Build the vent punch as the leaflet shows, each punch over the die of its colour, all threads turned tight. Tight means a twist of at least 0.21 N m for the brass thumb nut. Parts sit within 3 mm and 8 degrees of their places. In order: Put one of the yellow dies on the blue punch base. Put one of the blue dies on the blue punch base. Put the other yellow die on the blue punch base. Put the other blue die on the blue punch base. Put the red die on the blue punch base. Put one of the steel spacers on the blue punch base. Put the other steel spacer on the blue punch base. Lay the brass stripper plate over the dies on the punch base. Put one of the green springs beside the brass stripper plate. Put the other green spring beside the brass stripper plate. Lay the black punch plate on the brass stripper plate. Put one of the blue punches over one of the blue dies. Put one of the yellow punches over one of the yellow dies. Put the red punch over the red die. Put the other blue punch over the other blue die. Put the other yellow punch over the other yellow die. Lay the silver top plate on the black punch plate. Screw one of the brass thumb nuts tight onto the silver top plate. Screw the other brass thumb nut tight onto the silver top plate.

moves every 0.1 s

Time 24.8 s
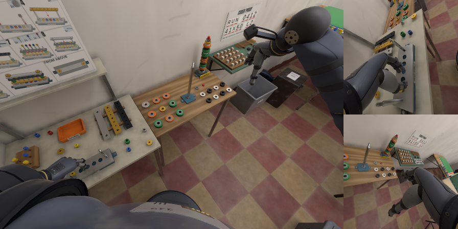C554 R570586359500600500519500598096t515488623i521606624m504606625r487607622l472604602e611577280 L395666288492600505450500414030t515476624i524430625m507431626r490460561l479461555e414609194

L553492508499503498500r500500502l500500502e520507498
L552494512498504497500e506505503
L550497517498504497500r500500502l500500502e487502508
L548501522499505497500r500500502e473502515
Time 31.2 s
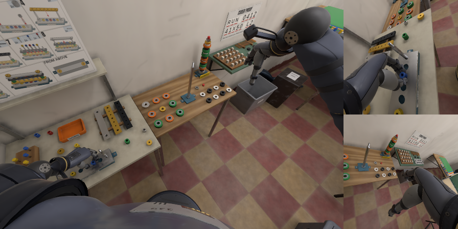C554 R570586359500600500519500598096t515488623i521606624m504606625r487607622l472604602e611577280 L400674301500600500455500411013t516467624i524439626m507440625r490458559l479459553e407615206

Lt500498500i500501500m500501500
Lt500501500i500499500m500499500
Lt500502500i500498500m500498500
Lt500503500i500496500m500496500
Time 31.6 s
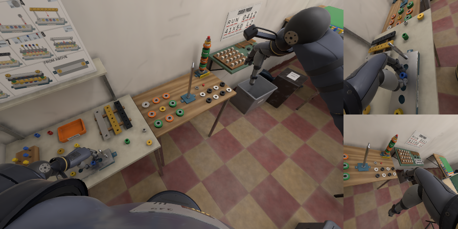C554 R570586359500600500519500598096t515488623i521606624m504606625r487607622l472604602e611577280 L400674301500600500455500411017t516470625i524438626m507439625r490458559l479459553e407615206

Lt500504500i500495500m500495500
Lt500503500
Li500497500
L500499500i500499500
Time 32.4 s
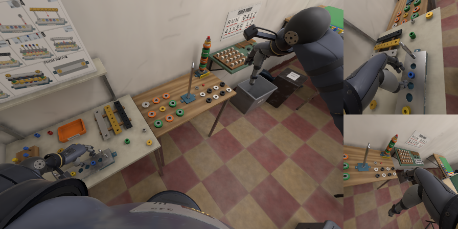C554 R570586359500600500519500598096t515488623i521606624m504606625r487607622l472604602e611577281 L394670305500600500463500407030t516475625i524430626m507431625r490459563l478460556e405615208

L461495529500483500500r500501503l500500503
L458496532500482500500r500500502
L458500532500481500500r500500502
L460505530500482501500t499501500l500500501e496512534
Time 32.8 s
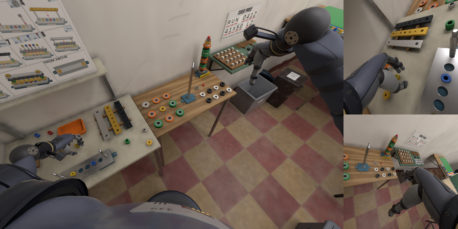C554 R570586359500600500519500598096t515488623i521606624m504606625r487607622l472604602e611577280 L376669318501600499489499401031t516476625i524430626m507430625r490460565l478460558e401619220

L468511525501485501500
L477514518501489501500l501501501
L488510509500494501500
hold
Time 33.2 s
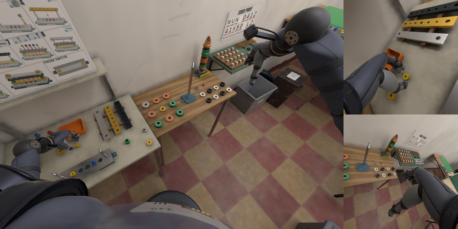C554 R570586359500600500519500598096t515488623i521606624m504606625r487607622l472604602e611577280 L368673325500600500503500400031t515476625i524430626m507430625r490460566l479461559e401623230

hold
hold
L501501499500500500500
L500501500
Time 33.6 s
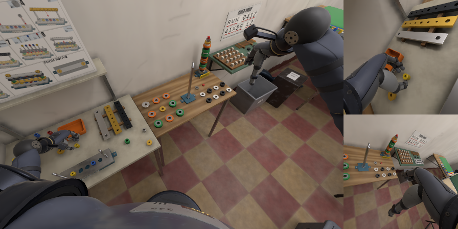C554 R570586359500600500519500598096t515488623i521606624m504606625r487607622l472604602e611577280 L368673325500600500503500400031t515476625i524430626m507430625r490460566l479461559e401623230

L500502500
L501505500
L501508499
L501509500
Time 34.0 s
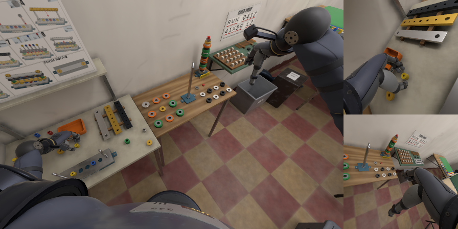C554 R570586359500600500519500598096t515488623i521606624m504606625r487607622l472604602e611577280 L368676325500600500503500400031t515476625i524430626m507430625r490460566l479461559e401623230

L500508500t500496499i500504499m499502499
L500506500t501492499i499506499m499504499r500500498l500500499
L500504500t500498500i500502500m500501500r499500500l500500501
Lt500495499i500502499m500502499r500500499l500500499
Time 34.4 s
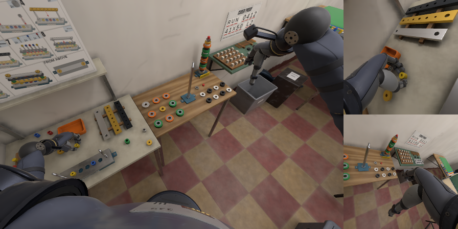C554 R570586359500600500519500598096t515488623i521606624m504606625r487607622l472604602e611577280 L368678325500600500503500400023t515472624i524434625m506433625r490460565l479461559e402623231

Lt500502500i500499500m500501500r500500501l500500501
Lt500498500i500504500m500503500
Lt500498501i500503501m500508501
Li500504500m500504500
Lt500496500i500505500m500504500
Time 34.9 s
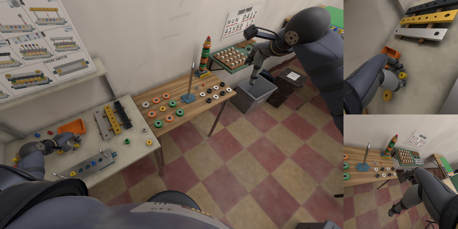C554 R570586359500600500519500598096t515488623i521606624m504606625r487607622l472604602e611577280 L368678325500600500503500400016t515469625i524438626m506439625r490460566l479461560e402624231

Lt500495500i500505500m500503500
Lt500496499i500501500m500502500l500500499
Lt501493497i499502498m500503498r500500497l500500497
Ll501500497
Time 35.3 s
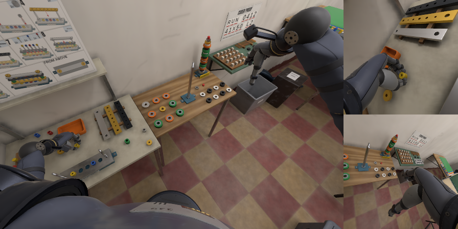C554 R570586359500600500519500598096t515488623i521606624m504606625r487607622l472604602e611577280 L368678325500600500503500400013t515468624i524439625m506440625r490460565l479461558e402624231

L501499499t500491498i499505499m500506498r500500497
L507493496r500500497l501499498
L516486493l500500498
L531483488500497500500r500500497l500500498
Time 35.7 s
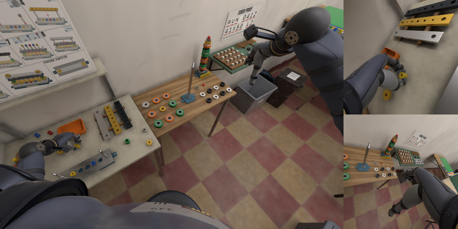C554 R570586359500600500519500598096t515488623i521606624m504606625r487607622l472604602e611577280 L372676323500600500503500400012t515467625i524440626m506440625r490460561l479460555e403623228

L543483484500495500500r500500497l500500498
L549484482500494500500t500490497l500499498e530503472
L550488482500493500500r500499497l500499498e521496469
L548495478500492500500e512488464
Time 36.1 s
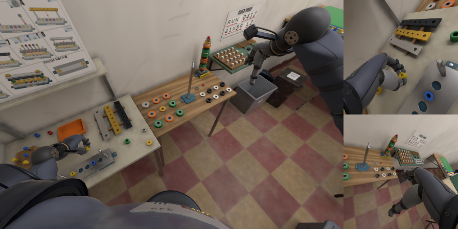C554 R570586359500600500519500598096t515488623i521606624m504606625r487607622l472604602e610577280 L391669316499600500512500401012t515467624i524440626m506440625r491459558l479460553e414624216

L543501473500493499500e510483463
L533506474500495499500i499505498r499499499l500499499e508484469
L522509480e505487478
L511507489500499499500e502493489
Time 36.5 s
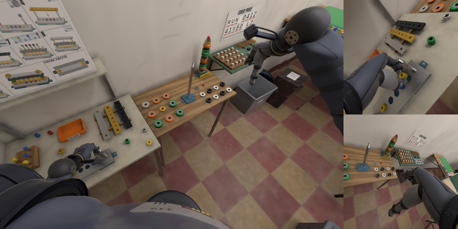C554 R570586359500600500519500598096t515488623i521606624m504606625r487607622l472604602e611577281 L406671306500600500520500402012t515467624i524440625m506440625r490458556l478459551e418618203

Lr500498499e500497497
hold
hold
L500501500500500501500e497499500
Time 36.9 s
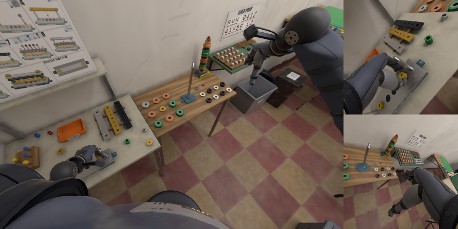C554 R570586359500600500519500598096t515488623i521606624m504606625r487607622l472604602e611577280 L407672305500600500520500402012t515467624i524440625m506440625r490457556l478458551e418617201

L500503499e495498500
L500504499500498501500e498499500
L500503500500495501500e502501500
L500502500500492500500e504502501
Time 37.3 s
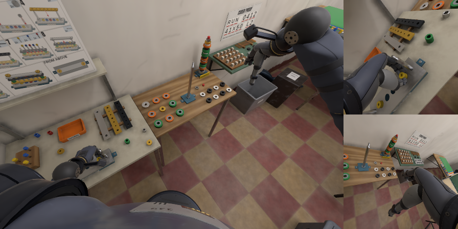C554 R570586359500600500519500598096t515488623i521606624m504606625r487607622l472604602e611577280 L407673305499600500524501403012t515467624i524440625m506440625r490457556l478458551e418617201

L500502500500491500500e504503501
L500502500500490500500e504503502
L500502500500490500500e504503502
L500501500500494500500
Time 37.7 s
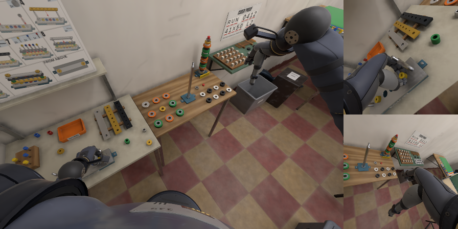C554 R570586359500600500519500598096t515488623i521606624m504606625r487607622l472604602e611577280 L406674305499600500538501407012t515467624i524440625m506440625r490457556l478458551e419618202

hold
hold
Lt501495499i500502500m500503499
Lt499500500i500501500m500501500
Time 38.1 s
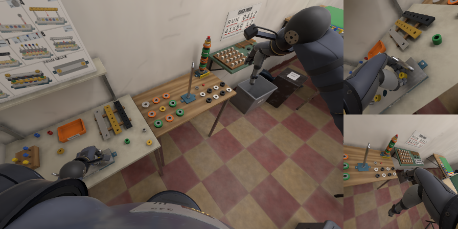C554 R570586359500600500519500598096t515488623i521606624m504606625r487607622l472604602e611577280 L406674305499600500539500408012t515467624i524440626m506440626r490457556l478458551e420618202

Lt500502500i500499500m500499500
Lt500503500i500497500m500497500
Lt500504500i500496500m500496500
Lt500504500i500496500m500496500
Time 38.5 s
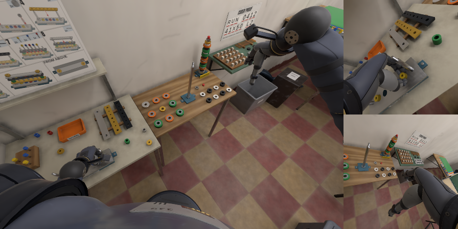C554 R570586359500600500519500598096t515488623i521606624m504606625r487607622l472604602e611577280 L406674305499600500539500408018t515470624i524437626m506437626r490457556l478458551e420618202

Lt500504500
Lt500504500
hold
hold
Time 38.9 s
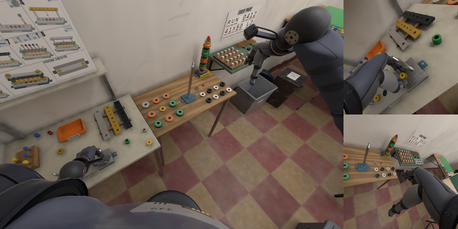C554 R570586359500600500519500598096t515488623i521606624m504606625r487607622l472604602e611577280 L406674305499600500539500408024t515474624i524435626m506435626r490457556l478458551e420618202

L499496501e492497500
L496488502i499499499e480493501
L486484505t500503500i500496500m500495500r500502504l500501501e471491504
L472487509t500502500r500501503l501502505e468491509
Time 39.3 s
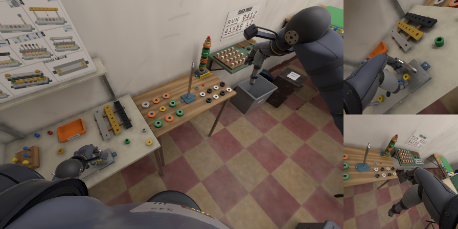C554 R570586359500600500519500598096t515488623i521606624m504606625r487607622l472604602e611577280 L404670306499600500539500408027t515475624i523433625m507433626r490457557l478459551e412615203

L461490513500498500500r500502507l500501504e468492514
L454491516500496500500r500501504l500501503e470494517
L451492518500494499500r500500503l500500502
L450494518501491499500r500500502
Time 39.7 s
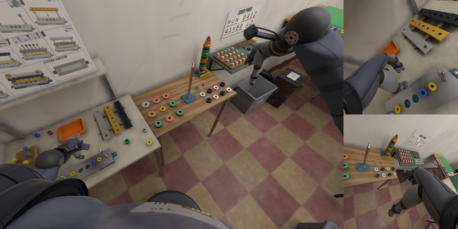C554 R570586359500600500519500598096t515488623i521606624m504606625r487607622l472604602e611577280 L385666312500600500544500410031t514476624i524431626m507430626r490459563l478460556e399613210

L450495518501488499500r500500502l500500502
L451496518501487499500r500500502
L451497519501488499500r500500502l500500502
L451499519501488499500r500501501l501500501
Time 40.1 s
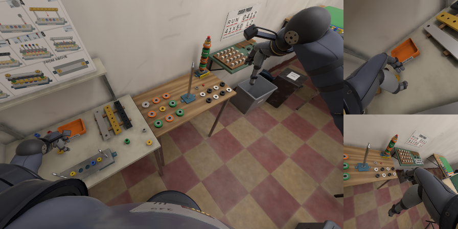C554 R570586359500600500519500598096t515488623i521606624m504606625r487607622l472604602e611577280 L364665320502600501559500419031t514477624i524431626m507430626r490459565l478460558e393614221

L450500519501488499500r500501501l501500501
L451501518502488499500
L451503518502488499500
L451505517501488500500e487496534
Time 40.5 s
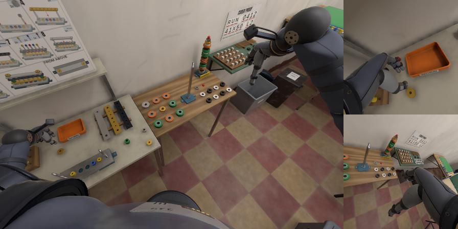C554 R570586359500600500519500598096t515488623i521606624m504606625r487607622l472604602e611577280 L342665329504600504573500431031t514477624i524431626m507430626r490460566l479460559e388614235

L451506517501487500500e487494536
L451508517502487500500
L451510516502488500500
L452512516501489500500
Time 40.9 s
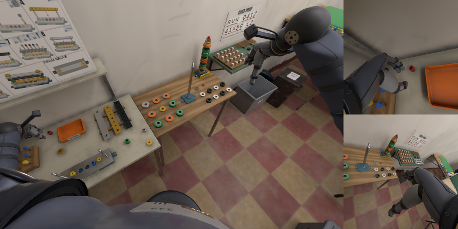C554 R570586359500600500519500598096t515488623i521606624m504606625r487607622l472604602e611577280 L321668336505600507584500446031t514477624i524431626m507430626r490460566l479460559e382611252

L458512514501492500500
L466511511
L478508506500499501500
L491504502
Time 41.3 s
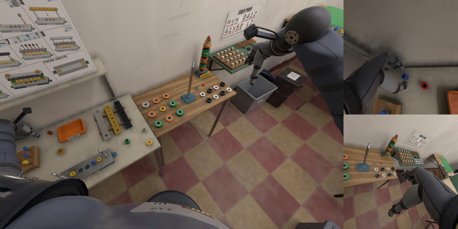C554 R570586359500600500519500598096t515488623i521606624m504606625r487607622l472604602e611577280 L306673341506600508588499453031t514477624i524431626m507430626r490460566l479460559e380604270

L499501500
hold
hold
L501504500
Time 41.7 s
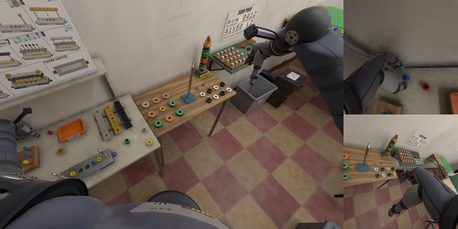C554 R570586359500600500519500598096t515488623i521606624m504606625r487607622l472604602e611577281 L306673341505600508588500452031t514477624i524431626m507430626r490460566l479460559e380603271

L501507499
L501509499
L500509500t501496500i500503500m500504500
L500507500m500503499r500500499
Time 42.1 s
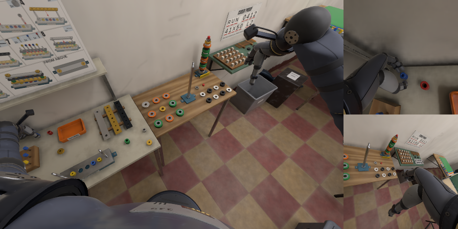C554 R570586359500600500519500598096t515488623i521606624m504606625r487607622l472604602e611577280 L306677341505600508588500452030t515476624i524431626m506431626r490460566l479460559e381604273

L500504500m500503500r499500500
Lt500497499i500502499m500503499r500500499
Lt499500500i499500500m500501500r500500501
L500500500t500497500i500504500m500504500
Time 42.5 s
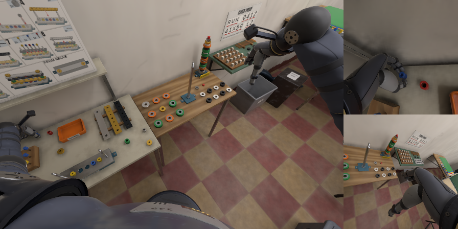C554 R570586359500600500519500598096t515488623i521606624m504606625r487607622l472604602e611577280 L306678341505600508588500452023t515472624i523434625m506435625r490460566l479460559e381603274

Lm500504500
Lt500496500i500505500m500505500
Lt500497500i500505500m500505500
Lt500497500
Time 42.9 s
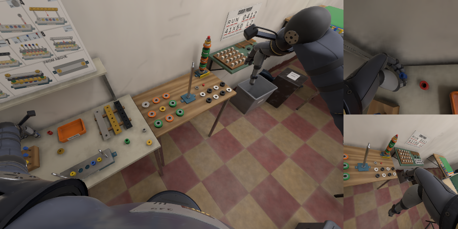C554 R570586359500600500519500598096t515488623i521606624m504606625r487607622l472604602e611577280 L306678341505600508588500452015t515469624i524440626m507440626r490460567l479460559e381603274

Lt500497499i500501499m500501499r500500499
Lt501492498i499502499m500502498r500500497l500500498
Li499502499
L501499499t501492498i499504499m499504499r500500497l501500497
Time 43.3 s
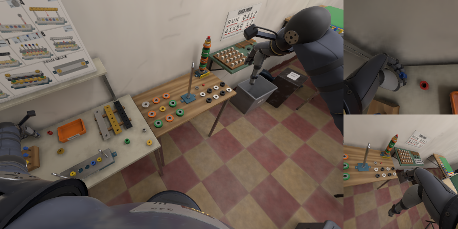C554 R570586359500600500519500598096t515488623i521606624m504606625r487607622l472604602e611577280 L306678341505600508588500452013t516468624i524439625m507439625r490460564l479460557e381603274

L508495496t500493498i499505499m499505499r500500497
L518491492r500500497l501499498
L530490486m500504498r500500497l500500498
L539490482r500500497l500500498
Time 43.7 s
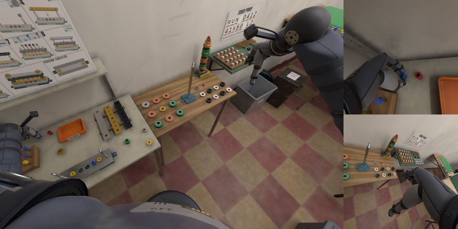C554 R570586359500600500519500598096t515488623i521606624m504606625r487607622l472604602e611577280 L316675336504600508588500452013t515468624i523440626m506441625r490460560l479460555e382609261

L545491478500504500500
L548491476500511500500r500499497l500499498
L549492475500516499500
L549492475500518499500
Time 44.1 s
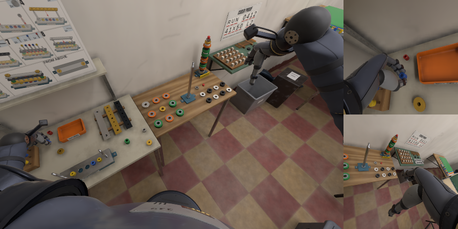C554 R570586359500600500519500598096t515488623i521606624m504606625r487607622l472604602e611577280 L336671326505600507579501439013t515468624i523440626m506440625r490459557l479459552e387614238

L549493475500519499500r500499499l500499499
L549494474500520499500e505487455
L549496473500520499500e504483457
L549497472500519499500t499492498r499499499l500500499
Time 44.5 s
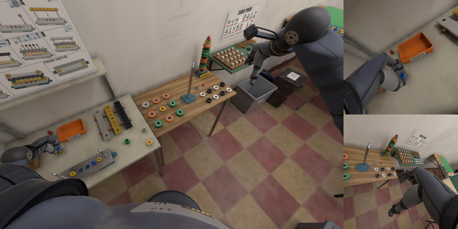C554 R570586359500600500519500598096t515488623i521606624m504606625r487607622l472604602e611577280 L357668314506600505558500419013t515468624i523440626m506440625r490459557l478458551e390610218

R500500500 L548499471500519499500
L547500470500520499500
L545503468500520499500
L544506467500519499500e510480469
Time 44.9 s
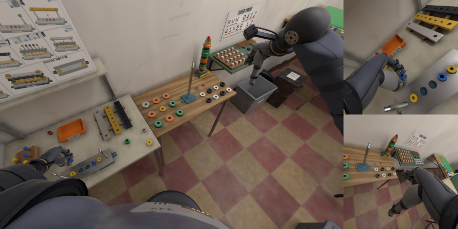C554 R570586359500600500519500598096t515488623i521606624m504606625r487607622l472604602e611577280 L377669301508600503533500406013t515468624i523440626m506440625r490458556l478458551e393601202

L536508471500515499500e516489475
L527509478500510499500e520498482
L516506487500506500500e515502490
L506503495e507502496
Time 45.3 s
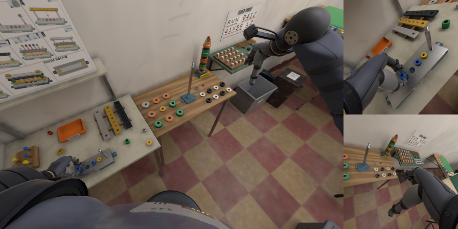C554 R570586359500600500519500598096t515488623i521606624m504606625r487607622l472604602e610577281 L387671292508600502521500402013t514468624i523440626m506440625r490458556l478458551e400599193

hold
hold
L500502501
L501503501
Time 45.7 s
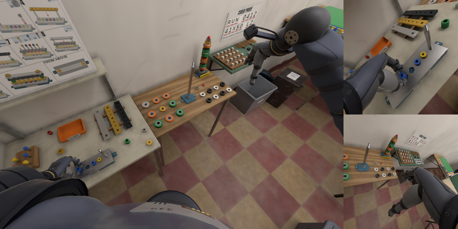C554 R570586359500600500519500598096t515488623i521606624m504606625r487607622l472604602e611577280 L387672292508600502520500402013t514468624i523440626m506440625r490458556l478458551e401599193

L501503501500503500500e498501502
L500503500500505500500e496499502
L500503500500507500500e495499503
L500503500500509500500e495500504
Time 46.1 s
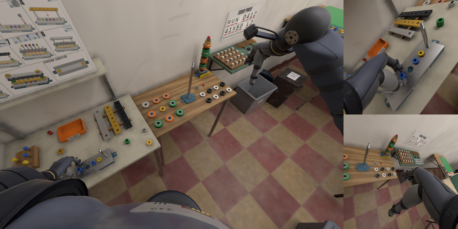C554 R570586359500600500519500598096t515488623i521606624m504606625r487607622l472604602e611577280 L387673293508600501512500401013t514468624i523440626m506440625r490458556l478458551e400599194

L500502500500510500500e496501504
L500501500500510500500e497501504
L500500500500507499500
hold
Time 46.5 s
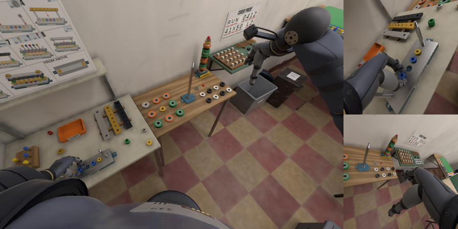C554 R570586359500600500519500598096t515488623i521606624m504606625r487607622l472604602e611577280 L387674293509600500500500400013t514468624i523440626m506440625r490458556l478458551e398599196

L500500499500500500500
hold
L500500500
Lt501494499i500503499m500502500r500499500
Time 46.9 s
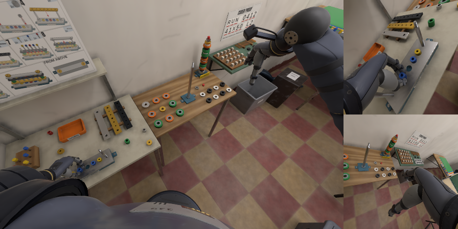C554 R570586359500600500519500598096t515488623i521606624m504606625r487607622l472604602e611577280 L387674293509600500500500400013t514468624i523440626m506440625r490458556l478458551e398599196

Lt500498500i500501500m500501500
Lt500501500i500499500m500499500r500501500
L500501500t500502500i500498500m500497500r500501500
Lt500503500i500496500m500496500
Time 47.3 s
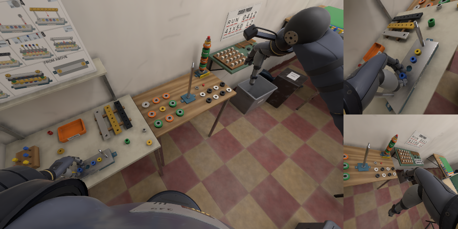C554 R570586359500600500519500598096t515488623i521606624m504606625r487607622l472604602e611577280 L387674293509600500500500400016t515470625i524439626m506439625r490458556l478458551e398599196

Lm500496500
Lt500503500
Lm500497501
hold
Lt500501499m500497501
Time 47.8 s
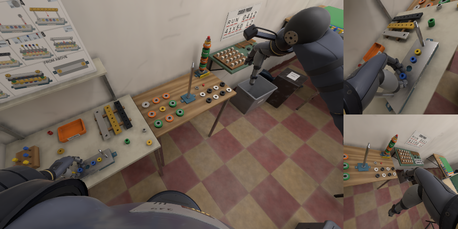C554 R570586359500600500519500598096t515488623i521606624m504606625r487607622l472604602e611577280 L387674293509600500500500400022t514473624i524436626m506436625r490458556l478458551e398599196

L500499500t500499500e503503500
L498492501e506505499
L495485504t500503500i500494500m500494500r500500502l500501501e507507500
L484486512500496501500m500496500l500501503e502510508
